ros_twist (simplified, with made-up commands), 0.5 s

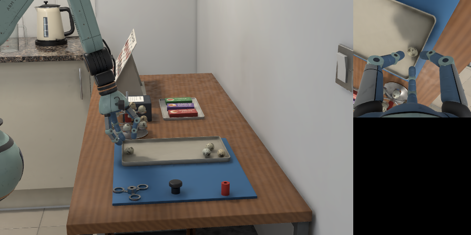R 385 -107 67, 19 -24 -95, -74 60 -30, 38, tips 0 -27 146, 23 14 147, -24 14 147. Base. Camera -391 -1524 637, 54 79 -30, 82 -57 -1

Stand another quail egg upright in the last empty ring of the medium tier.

twist: {linear: {x: 0.031, y: -0.035, z: -0.045}, angular: {x: 0.02, y: 0.01, z: 0.02}}
gripper: {position: 0.038}
thumb: {thumb_x: 0.000, thumb_y: 0.000, thumb_z: 0.000}
index: {index_x: 0.000, index_y: 0.000, index_z: 0.000}
middle: {middle_x: 0.000, middle_y: 0.000, middle_z: 0.000}
cmd_vel: {linear: {x: 0.000, y: 0.000}, angular: {z: 0.000}}
